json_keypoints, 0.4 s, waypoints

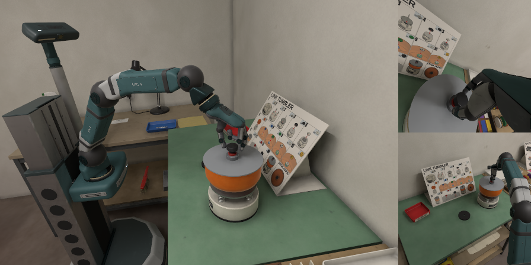R 637 -298 237, 0 0 -100, 88 -48 0, 23, tips 16 21 125, 14 75 125, 6 43 68. Camera 519 -873 575, 3 90 -44, 99 -7 -8
{"arm": {"points": [636.7, -297.7, 357.2, 617.9, -287.4, 237.2, 656.0, -308.2, 237.3], "thumb": [15.9, 21.1, 124.7], "index": [14.1, 75.4, 125.5], "middle": [6.5, 43.5, 67.6]}}

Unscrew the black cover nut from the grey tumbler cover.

{"arm": {"points": [636.4, -297.4, 357.6, 627.3, -293.0, 237.5, 646.1, -303.3, 237.6], "thumb": [15.0, 37.3, 122.3], "index": [16.0, 58.9, 123.5], "middle": [6.5, 43.5, 69.4]}}
